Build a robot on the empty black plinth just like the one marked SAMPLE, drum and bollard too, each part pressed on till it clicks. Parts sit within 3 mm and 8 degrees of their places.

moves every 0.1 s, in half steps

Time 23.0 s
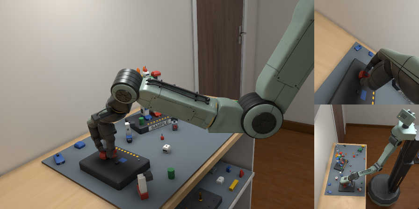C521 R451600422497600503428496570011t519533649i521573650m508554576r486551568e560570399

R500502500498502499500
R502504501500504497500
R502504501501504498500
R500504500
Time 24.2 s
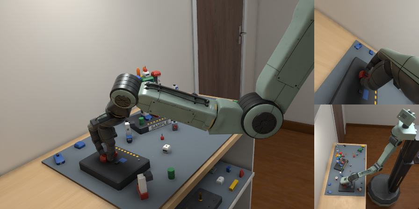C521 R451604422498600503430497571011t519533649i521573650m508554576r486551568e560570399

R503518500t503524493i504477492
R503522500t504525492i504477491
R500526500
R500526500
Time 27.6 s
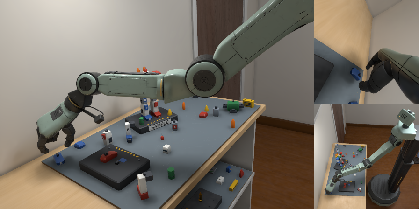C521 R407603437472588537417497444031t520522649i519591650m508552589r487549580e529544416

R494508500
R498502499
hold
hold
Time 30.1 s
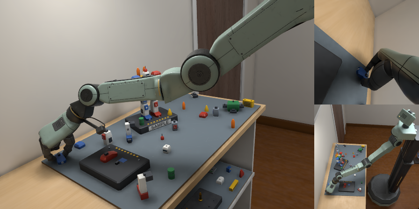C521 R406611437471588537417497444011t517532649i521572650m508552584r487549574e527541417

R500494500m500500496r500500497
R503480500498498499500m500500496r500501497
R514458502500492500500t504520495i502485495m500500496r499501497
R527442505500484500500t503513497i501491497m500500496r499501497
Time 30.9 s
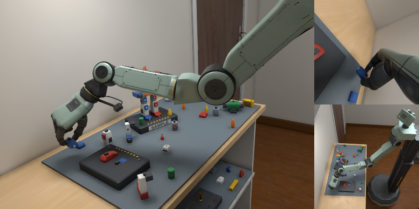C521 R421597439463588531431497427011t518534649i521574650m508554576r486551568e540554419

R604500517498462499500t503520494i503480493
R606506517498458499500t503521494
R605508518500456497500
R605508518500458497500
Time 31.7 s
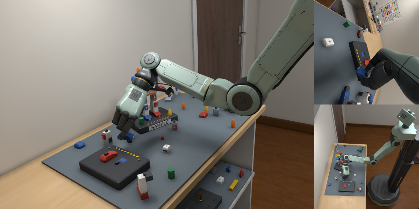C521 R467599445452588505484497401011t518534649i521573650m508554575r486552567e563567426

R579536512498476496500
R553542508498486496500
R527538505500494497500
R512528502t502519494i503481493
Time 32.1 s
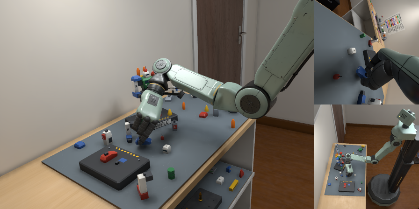C521 R479607447453588499496497400011t518534649i521573650m508554575r486552567e569569426

R506514500t502513497i502487496
Rt502509498i502491497
Rt502510498
R500500500
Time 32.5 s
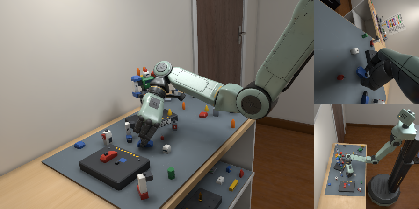C521 R480609447453588499496497400012t518533649i521574650m508554575r486552567e570570426

hold
hold
R500506500
R500510500499500502500
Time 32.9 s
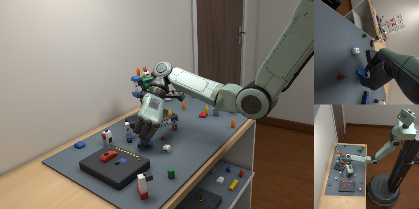C521 R480609447453588499496497400012t518533649i522574650m508554575r486552567e570570426

R500510500
R500506500
R500504500
hold
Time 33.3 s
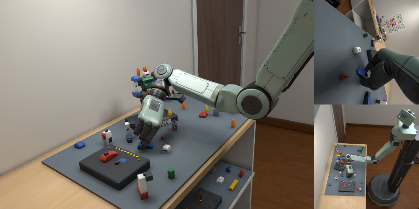C521 R480611447453588499496496400012t518533649i522574650m508554575r486552567e570570426

R500502500
hold
Rt502511497i501490497
Rt502514497i501487497
Rt501511497i501490497
Rt501504499i501497499
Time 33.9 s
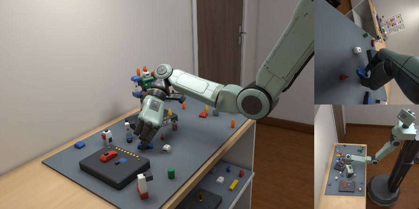C521 R480611447453588499496496400012t518533649i521574650m508554575r486552567e570570426

Rt500499500i501500500
Ri500501500
Rt500499500i500501500
Ri500501500
Rt501497500i500503500
Rt501493500i499509499m500499504r500498503
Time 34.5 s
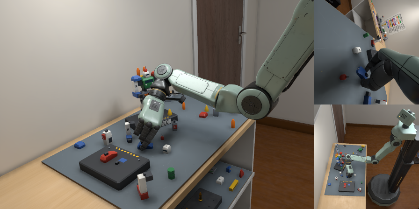C521 R480611447453588499496496400015t518531649i521576650m508554575r486552567e570570426

Rt502489500i498512500m500498508r500497507
Rt502486500i498512500m500498509r501497508
Rt503485499i499509500m500499508r500499507
Rt503487500m500500506r500500505
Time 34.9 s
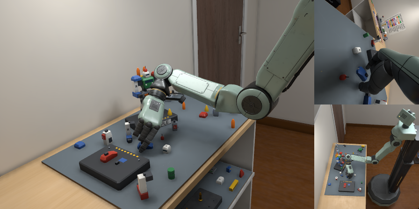C521 R480611447453588499496496400034t519518648i519591650m508552586r487549576e570570426

Rr500500503
hold
Rt502497500
Rt502499500
Rt502500500
R502498501t502501501
R502496501t502502501
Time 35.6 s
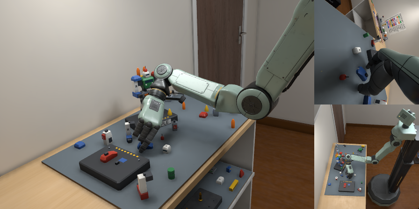C521 R480611447453588499496497400040t520513648i519593650m508552589r487549579e570570426

R500488500
R498478499500502500500t501503500r500500501
R498470499500518497500t499504500
R500468497498536493500
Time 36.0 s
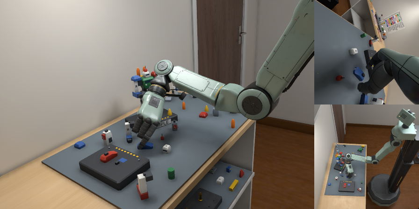C521 R479608447453588500493497400038t521516649i519593650m508552589r487549580e571570425

R500476494496552492500
R497488495496560492500
R497494495496564492500
R497494497495564493500
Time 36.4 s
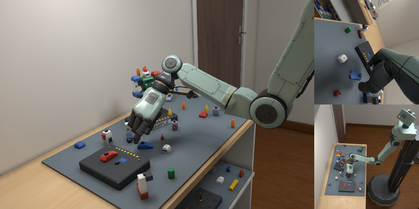C521 R479603447463591516454496411035t520518649i519593650m508552589r487549580e578575417

R497494497494564495500
R497494497494564495500
R496494499492564494500
R496494499491564495500
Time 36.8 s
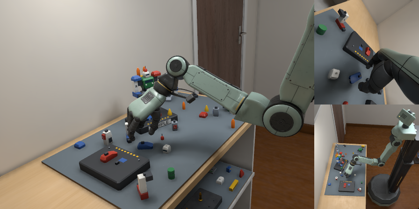C521 R479602447481595526414496450035t520518649i519593650m508552589r487549580e583577410

R497496500491564498500
R497496500493564499500
R497494500493564499500
R497494500490564499500
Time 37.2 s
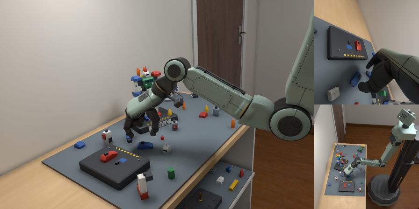C521 R479601447495597525400496497035t520518649i519593650m508552589r487549580e585578406

R497496500492562501500
R497496503493562502500
R499498502492564504500
R499500502490564505500
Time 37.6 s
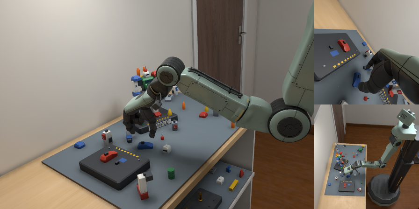C521 R479600447504598517411496545035t520518649i519593650m508552589r487549580e582577405

R500504503493564505500
R500506503493564505500
R499506502495564506500
R499504502495564506500
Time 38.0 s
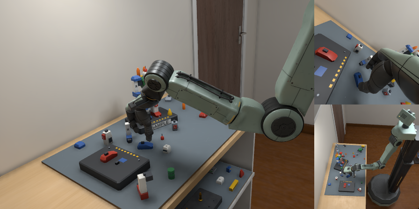C521 R479601448506599509443496582035t520518649i519593650m508552589r487549580e576576404

R500506500496562507500
R502506501498562509500
R500506500499556507500
R500506500498548506500
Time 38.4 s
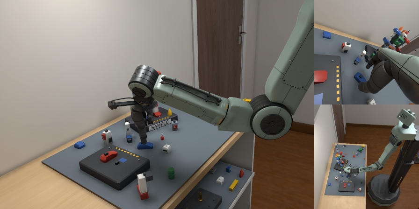C521 R479602448502600505482495598035t520518649i519593650m508552589r487549580e568573403

R500506500499536504500
R500504500500524503500
R502504501500514500500
R500504500500506500500
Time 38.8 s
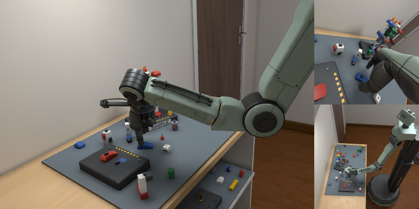C521 R479603448500600504508496600035t520518649i519593650m508552589r487549580e563571403

R500502500
hold
hold
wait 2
R500510500500496500500t499503500i500497500
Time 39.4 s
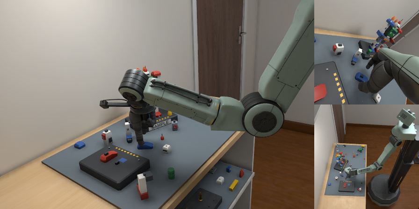C521 R479604448500600504508496600035t520518649i519593650m508552589r487549580e563571403

R500520500500494500500t499504500i500495500
R500526500500496500500t500504500
R502528501t500504500i500496500
R500522500t500504500i500496500
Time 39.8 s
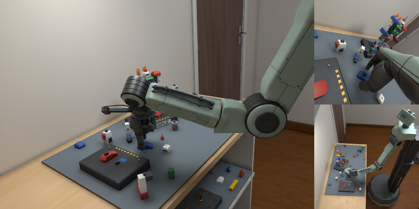C521 R479609448500600504505496600028t519523649i520588650m508552589r487549580e565572403

R500514500t500504500i500496500
Rt500505500i500496500
Rt500505500i500496500m499500501
Rt500505500i501496500
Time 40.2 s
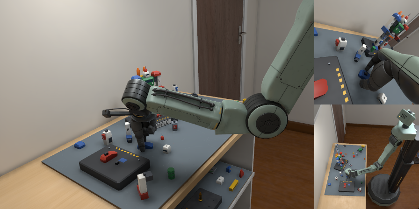C521 R479611448500600504505496600020t519528649i520583650m508552589r487549580e565572403

Rt500505500i501496500
Rt500505500i500496500
Rt500505500i500496500
Rt500505500i500496500
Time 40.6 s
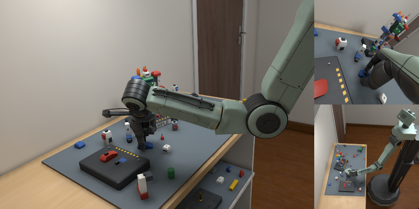C521 R479611448500600504505496600012t520534649i521579650m508552590r487549580e565572403

Rt500505500i500495500
R500502500t500504499i500496499r500500499
Rt501512496i502489496m500500497r500500497
Rt502519494i503482494m501500496r500500496
Rt502520493i503481494r500500496
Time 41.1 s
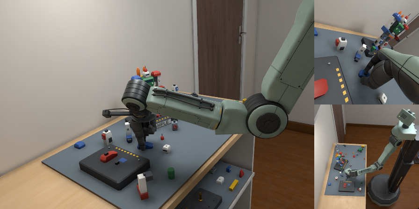C521 R479611448500600504505496600009t520536649i521577650m508552588r487549578e566572403

Rt502520494m500500496r500500497
Rm500500496r500500497
R500500500m500500496r500500497
R500490500500498500500m500500496r500501497
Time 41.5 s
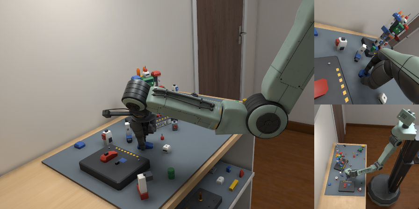C521 R479611448500600504505496600008t520537648i521577650m508552582r487549573e565572403

R500476497500494500500m500500496r500501497
R495452488500480500500
R488434477500466500500m500501497r500501497
R480440462500456500500
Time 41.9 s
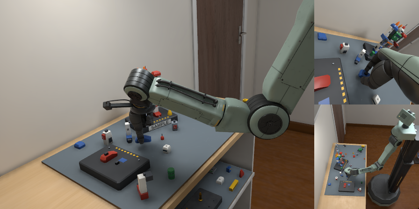C521 R478601445499600504490496599008t520537649i521577650m508553578r487550569e567573402

R472456447500448500500
R465474436500444500500m500501499r500501499
R465488433500444500500
R463498432499446502500
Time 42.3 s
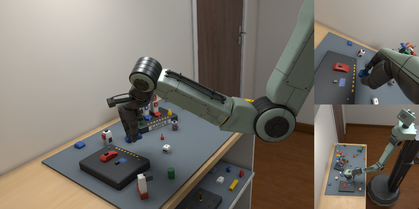C521 R471594432498600504451495587009t520537649i521577650m508554576r487551568e569574400

R463502432499448502500
R465508436499456502500
R468516442499466502500
R477524459497480500500
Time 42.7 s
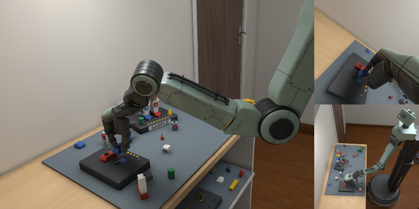C521 R463596417497600504425495566009t520537649i521577650m508554576r487551567e570574398

R488528477497492500500
R496522492
R498512499
R500504500
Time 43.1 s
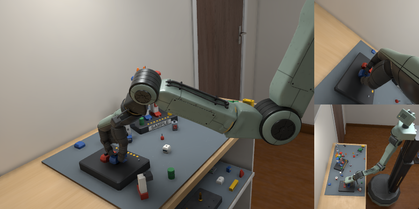C521 R462600414497600503423496563009t520537649i521577650m508554576r487551567e570574397

hold
hold
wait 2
R502502501502502501500
R502502501502504501500
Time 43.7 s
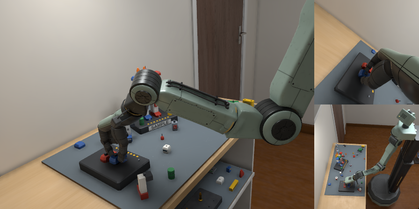C521 R462601414497600502423496564009t520537648i521577650m508554576r487551567e571574397

R502504501
R500504500
R500506500
R500508500
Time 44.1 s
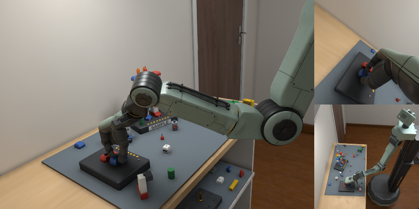C521 R462602415496600503424495565009t520537648i521577650m508554576r487551567e571575397

R500512500
R500512500
R500508500
hold
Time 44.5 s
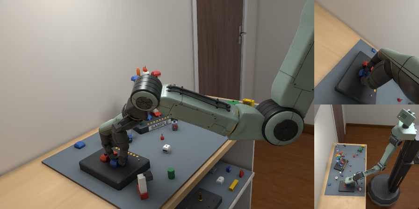C521 R462604414496600503424495565009t520537648i521577650m508554576r487551567e572575397

hold
R500510500t503522493i504478493
R500516500500498500500t503523492
R502522501
R500526500i503478492
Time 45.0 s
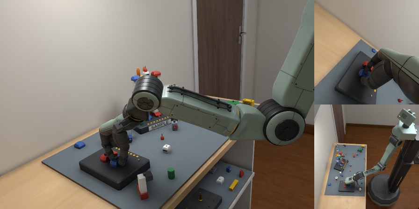C521 R462604415495600503423494564009t520537648i522577650m508554576r487551567e572575397

R500526500
R500524500
R502516501
R502506501500500497500
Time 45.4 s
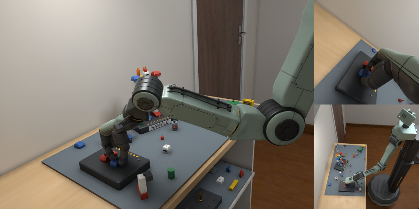C521 R462604414495600503423495564009t519538648i521577649m508554576r487551567e572575397

R500500500
R500494500
hold
hold
R502494501t502518495i503483495
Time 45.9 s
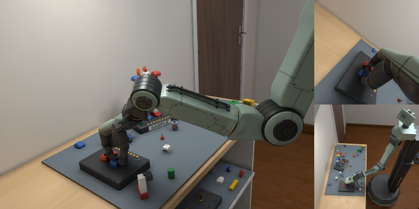C521 R462604414497600503423496564009t519537648i521576649m508554576r487551567e572575397

R500492500t501506499i501494499
R500492500t500499500i499500500
R500490500i499500500
R503490500i500501500
